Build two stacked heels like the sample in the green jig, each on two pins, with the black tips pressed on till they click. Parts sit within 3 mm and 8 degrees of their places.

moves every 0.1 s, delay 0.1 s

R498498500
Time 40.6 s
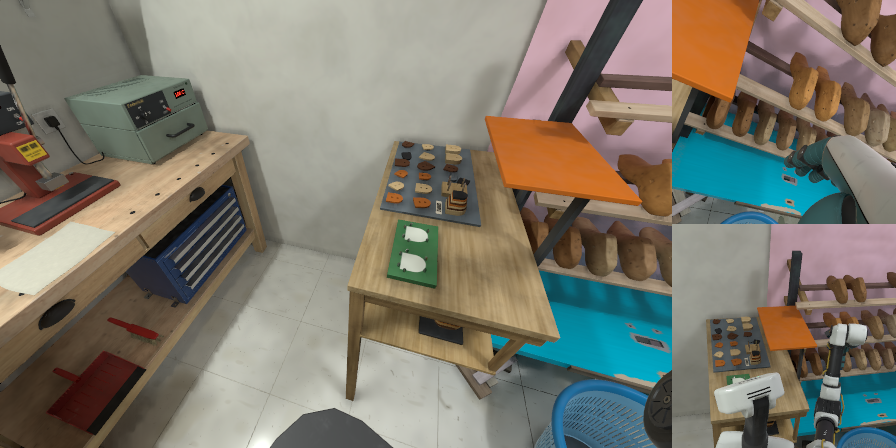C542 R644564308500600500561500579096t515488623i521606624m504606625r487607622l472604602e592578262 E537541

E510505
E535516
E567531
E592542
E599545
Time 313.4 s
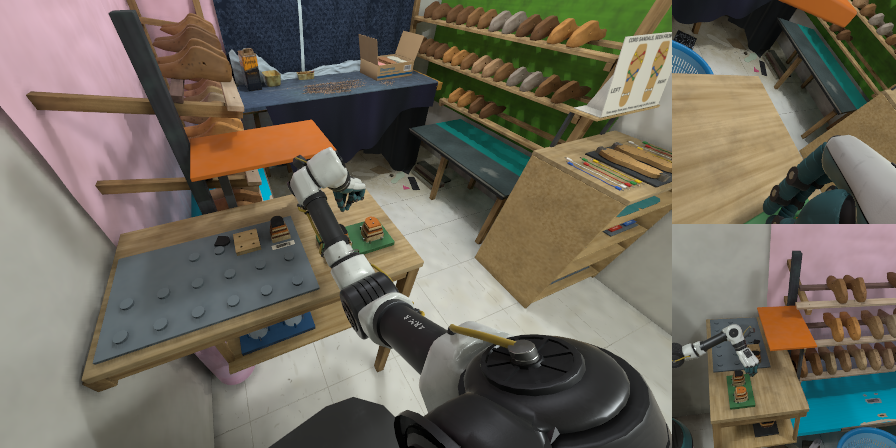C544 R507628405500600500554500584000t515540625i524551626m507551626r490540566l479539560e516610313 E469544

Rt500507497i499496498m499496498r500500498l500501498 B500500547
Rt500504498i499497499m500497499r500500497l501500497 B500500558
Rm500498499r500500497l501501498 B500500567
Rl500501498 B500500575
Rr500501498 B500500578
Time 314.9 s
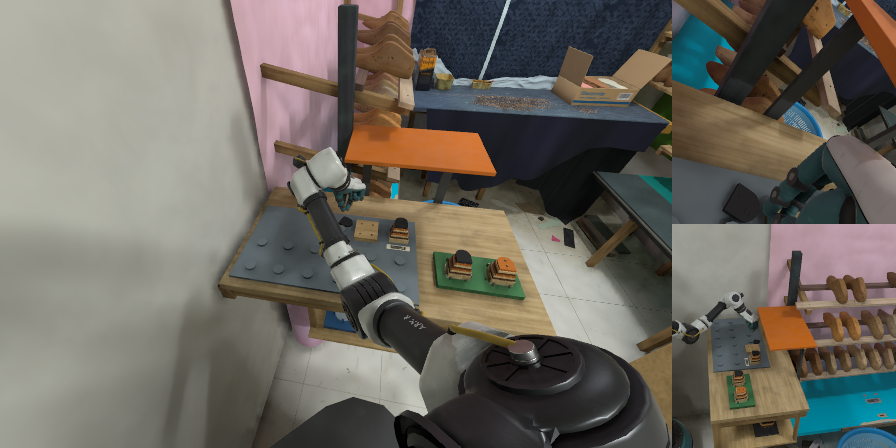C544 R507628405500600500554500584000t515541624i524550626m506550625r490541561l479540555e516610313 E469544

hold
hold
hold
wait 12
R501509503
R502520508
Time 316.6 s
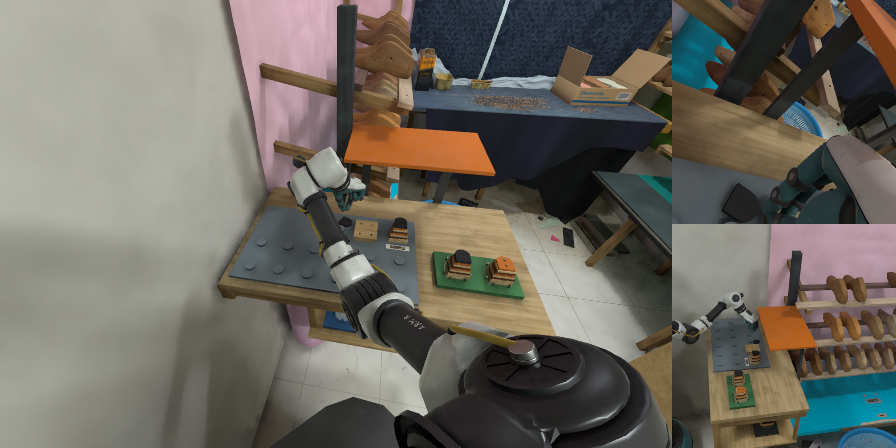C544 R507629406500600500554500584000t515541624i524550626m506550625r490541561l479540555e516610313 E469544

R502528512
R502529514
R502527512
R502521508
R501514504
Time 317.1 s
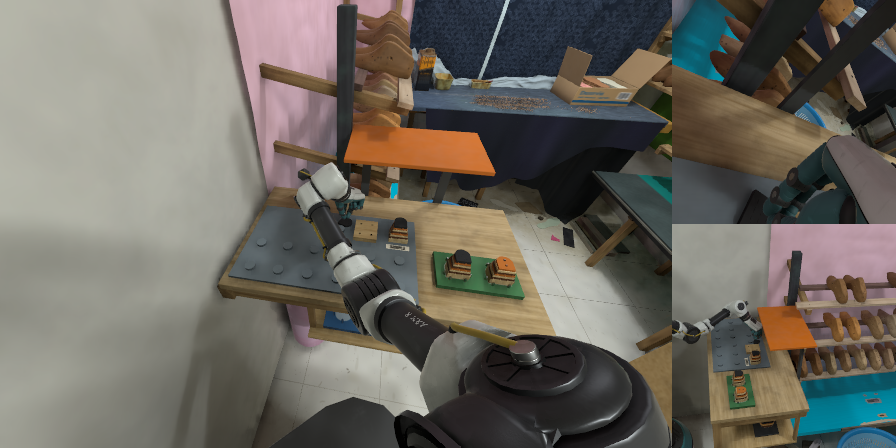C544 R508644412500600500554500584000t515541624i524550626m506550625r490541561l479540555e517609314 E469544

R500509501
R498505499
R496503499
R494501499
R493500500t501508497i499496498m500497498
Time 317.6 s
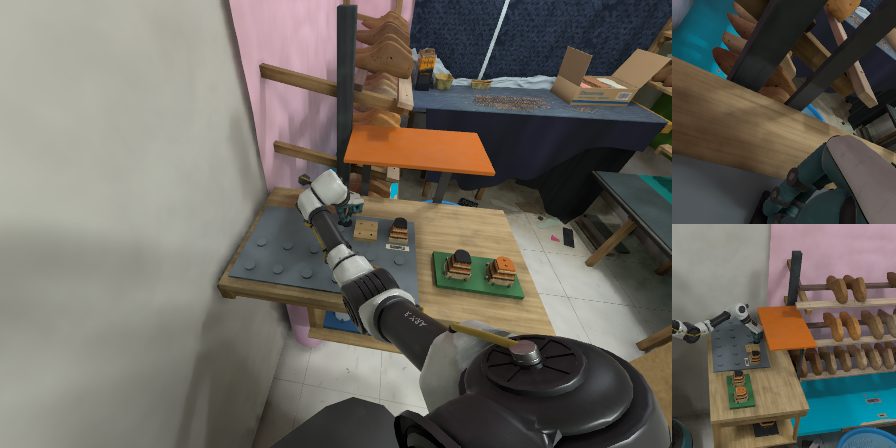C544 R507647413500600500554500584000t514541624i524550626m506550625r490541561l479540555e516609315 E469544

R491500500t502511496i498495498m500495497r500501498l500501498
R490500500
R489500500r500501497l501501498
R489499500l500501498
R491497500r499501498
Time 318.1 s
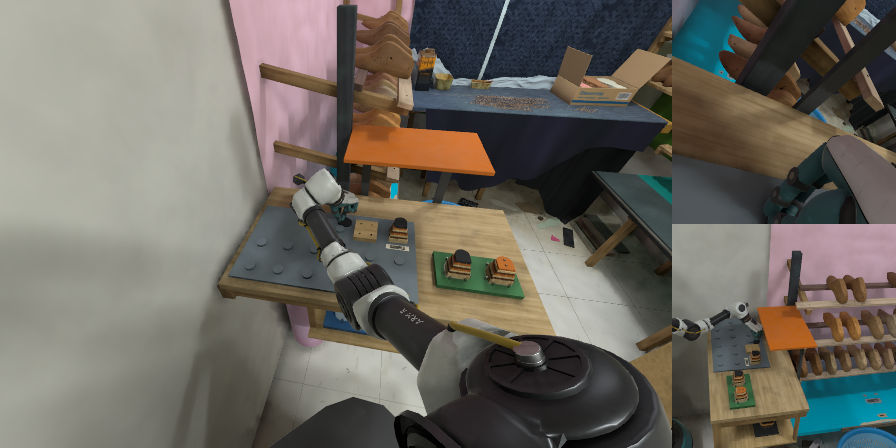C544 R503647414500600500554500584000t515542624i523550625m507550625r490542558l479541553e512606316 E469544

R493493500i499495498
R496485500t501502499i501503500m500503500r500500501l501499501
R497478500500501500500t500486501i502516501m500514501l501498505
R498476500t500476501i501521501m501525502r500499505l501497505
R498479500t500476501i500521500m499518500r500499504l500499505
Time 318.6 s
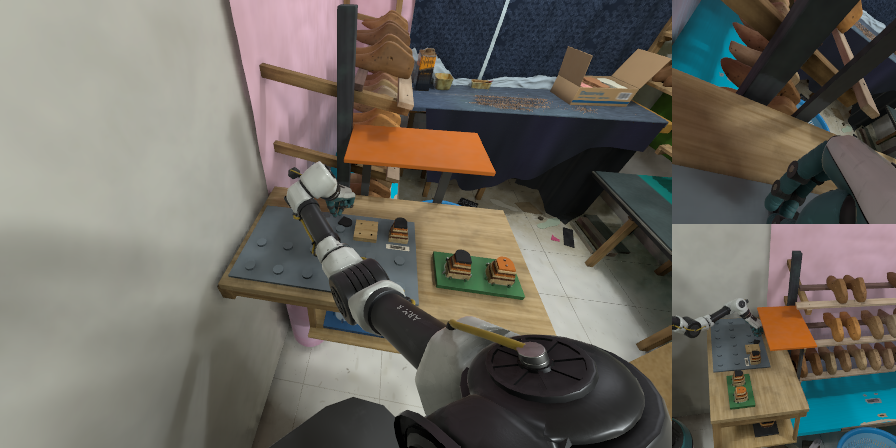C544 R501641415500600500555500583018t515531625i525563626m507564626r490542560l479539556e511604317 E469544

R499486499t500486500i499513499m499513499l500500504
Rr500500502l500500502
Rr500500502
R500498499i500501500r500500502
Rr500500502
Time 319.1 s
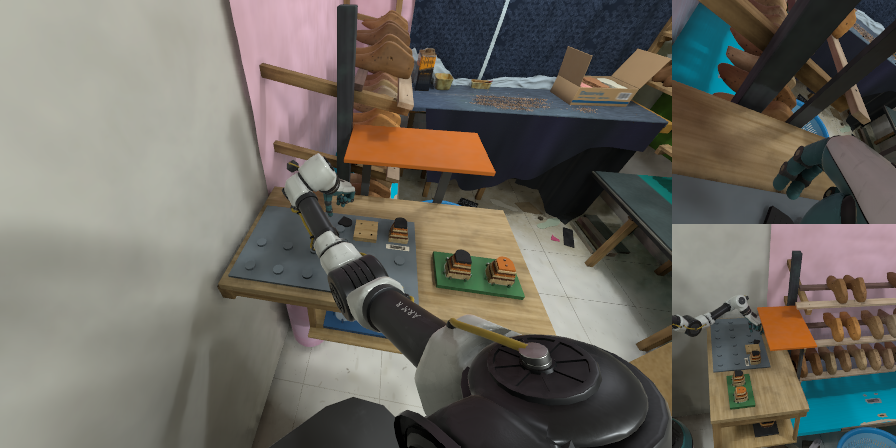C544 R501638415500600500555500583045t515517625i524576625m506577625r490541564l478539559e510603318 E469544

R501499498500496500500t500497500i500504500m500504500
R503501497500490500500r500499501
R506503497500483500500t500497500r500499501
R508503497500476500500
R510505497500471500500
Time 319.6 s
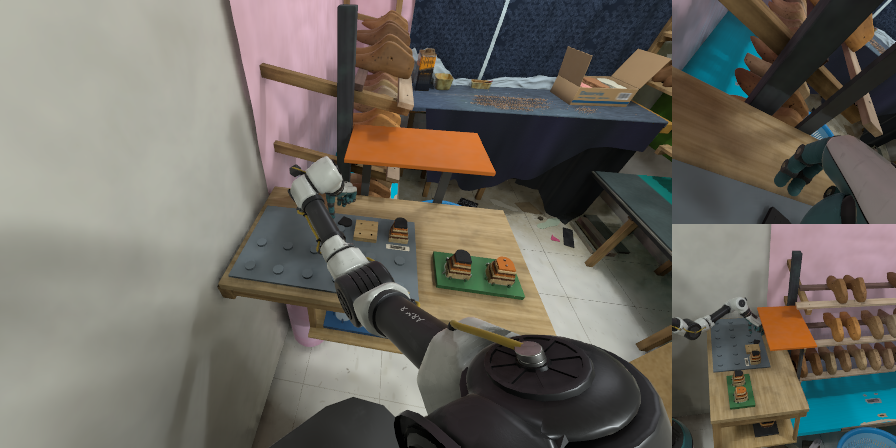C544 R503639414500600500535500594052t515514625i524580625m506581625r490540566l479539559e516608315 E469544

R510506496500470500500
R510506496501469500500
R510505496501470500500
R509505496500473500500
R507506497500478500500
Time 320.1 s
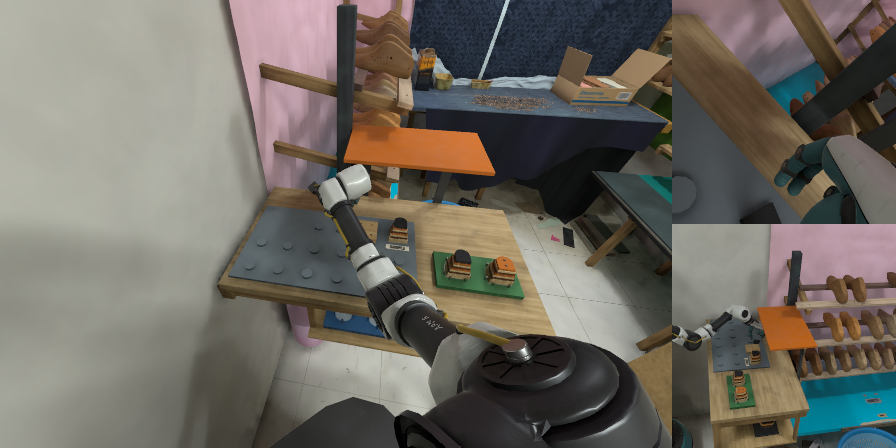C544 R508643413501600500484500599052t515514625i524580625m506581625r490540566l479539559e530613313 E469544

R504508498500485501500t500504500i500499500m500499500
R502511498t500507499i500497500m500497500r500501498l500500498
R500511498t500503500i500499500m500499500r500501500l501500500
R500508498500500500500t500505500i500497500m500497500r500500499l500500499
R500504498t500497500i500499500m500499500r500499501l500500501
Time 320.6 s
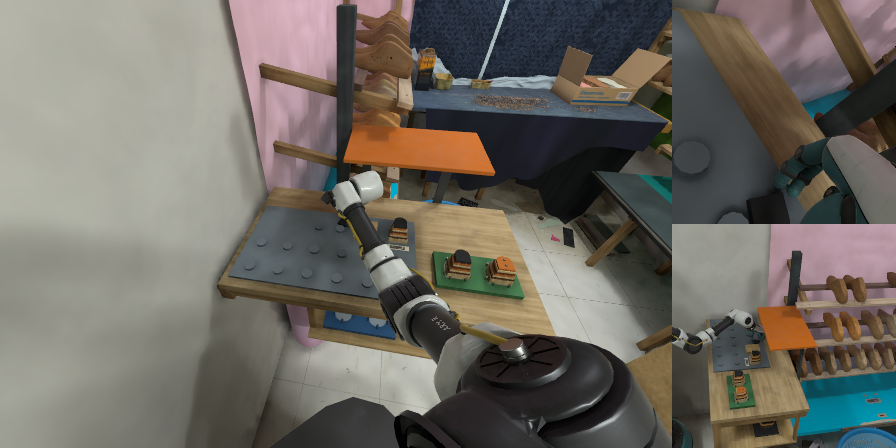C544 R509649413500600500471500596045t515519624i524578625m506578625r490541565l479539559e534613313 E469544

hold
Rr500500501
Rt500497500
Ri500501500
Rt500506500i500494500m500495500
Rt500502500i500499500m500499500
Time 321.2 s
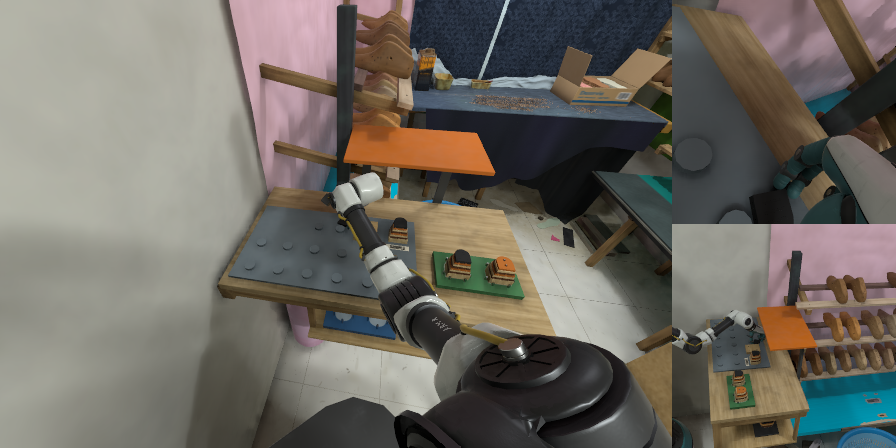C544 R509649413500600500471500596046t515516624i524577625m506576625r490540566l478539559e534613313 E469544

Rt500503500i500498500m500499500r500500498l501500499
Rt500503500i500499500m500499500l501500498
Rm500499500r500500497
Rl500501498
Ri500498500m500499500
hold
R500496499
R500491499
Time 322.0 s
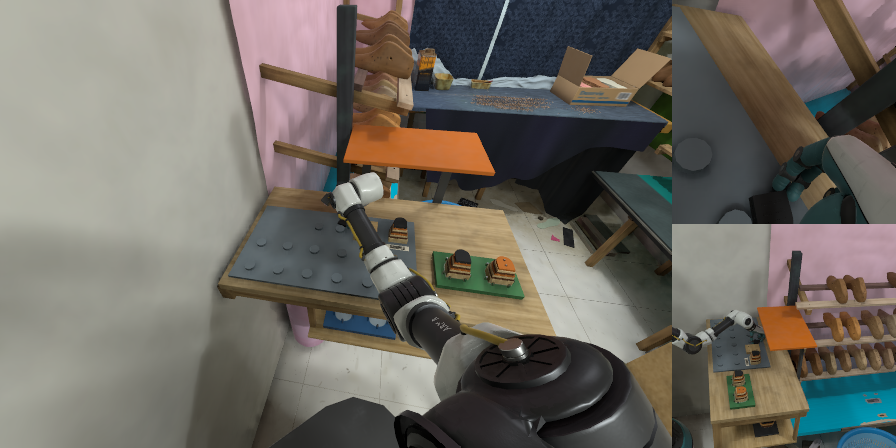C544 R509649413500600500471500596041t515519624i524575626m506574625r490540563l479540556e534613313 E469544

R499486499t500503500i499498500m500499500
R499484499
R500487498i500498500m500498500
hold
hold
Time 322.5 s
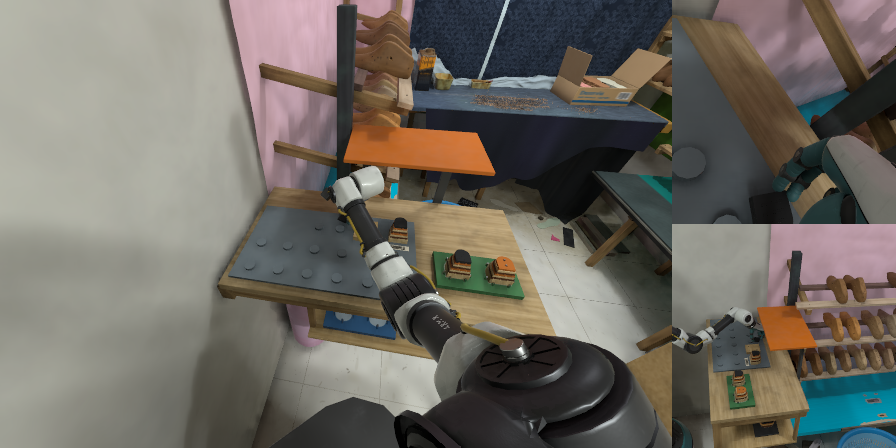C544 R509644413500600500471500596040t515519625i524574626m506574625r490540563l479540556e535613314 E469544

hold
R498498490500495500500
R497497480500489500500
R497497471500485500500
R496497468500483500500
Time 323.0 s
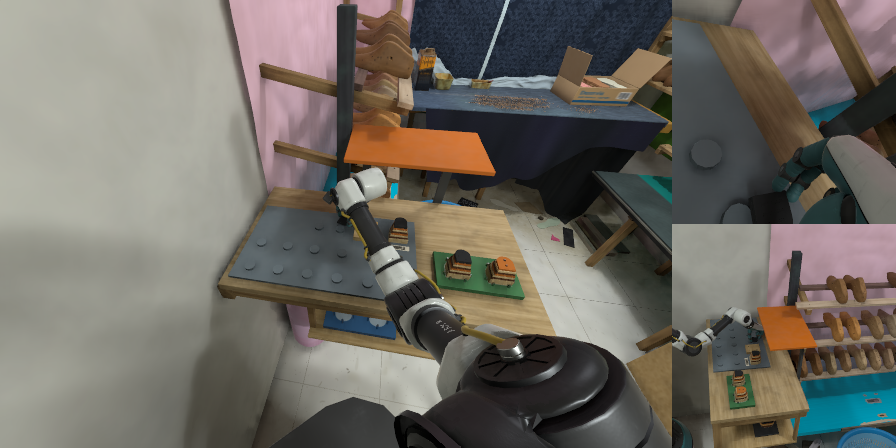C544 R508644406500600500460500591040t515519625i524574626m506574625r490540563l479540556e539616310 E469544

R495498466500480500500
R495498467500477500500
R496498472500475500500
R497498477499474500500
R498498482499473501500
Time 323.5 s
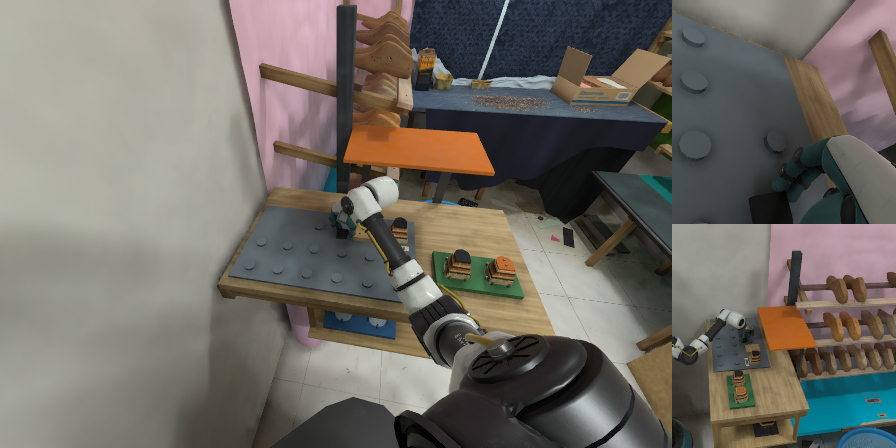C544 R506644392501600501427500569040t515519625i524574626m506574625r490540563l479540556e550618305 E469544

R498498484499472501500
R498498486500472501500
R498498486500472500500
R498498486500473500500
R498497486500474500500
